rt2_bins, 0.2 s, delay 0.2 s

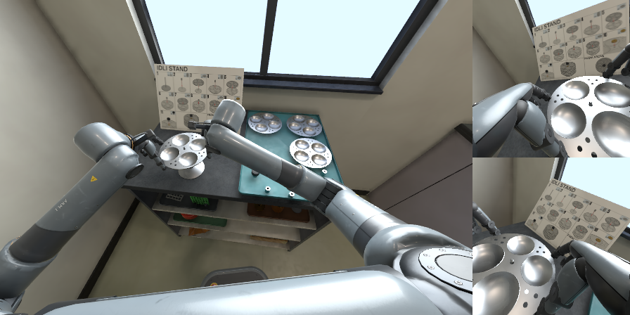R 558 66 119, -6 29 -95, 99 11 -2, 63, tips 12 -7 123, 28 100 125, 6 44 69, -13 41 62. L 522 228 118, 8 -29 -95, -95 -33 2, 67, tips 15 12 122, 29 -101 125, 6 -44 69, -13 -41 62. Base. Head -5 50. Camera 127 -7 545, 64 -6 -77, -9 -100 0

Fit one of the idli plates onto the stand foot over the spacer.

0 128 128 121 128 128 128 128 128 128 128 128 128 128 128 128 128 128 128 128 128 128 121 128 128 128 116 128 128 128 128 128 128 128 128 128 128 128 128 128 128 128 128 128
